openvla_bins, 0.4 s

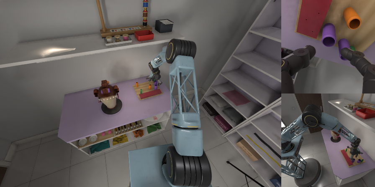R 180 -124 1209, 20 52 83, -65 -56 50, 50, tips 0 -37 176, 30 125 157, 0 36 178, -30 123 158. Base. Camera 938, 0 -67 -74

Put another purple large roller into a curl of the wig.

127 140 144 128 128 128 83 128 128 128 128 128 128 128 128 128 128 128 128 128 128 128
